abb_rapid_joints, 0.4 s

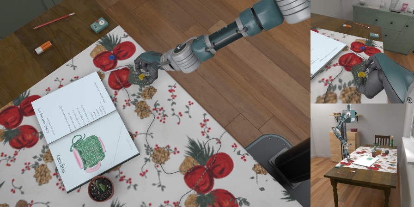R joints -21 33 9 68 -15 -29 121, 315 -577 773, 48 0 -88, 0 -100 0, 8, tips 18 30 107, 18 61 109, 6 45 62, -10 43 56, -22 42 51. Torso joints 897. Camera 521 -145 1669, -19 -33 -92, -81 58 -4
MoveAbsJ [-21.3,33.2,9.3,67.9,-14.8,-28.9,121.2], vmax, fine, tool0;
g_MoveTo 8.4;
Set_thumb [17.7,29.7,107.4];
Set_index [17.8,61.4,108.8];
Set_middle [6.4,44.8,62.4];
Set_ring [-10.0,43.3,55.8];
Set_little [-21.7,41.6,50.8];
Set_torso [897.2];

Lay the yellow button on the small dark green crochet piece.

MoveAbsJ [-17.4,32.6,8.9,61.5,-16.5,-25.5,121.0], vmax, fine, tool0;
g_MoveTo 0.0;
Set_thumb [17.4,36.0,104.0];
Set_index [19.0,53.1,104.8];
Set_middle [6.4,44.8,62.3];
Set_ring [-10.1,43.5,55.6];
Set_little [-21.0,40.8,51.4];
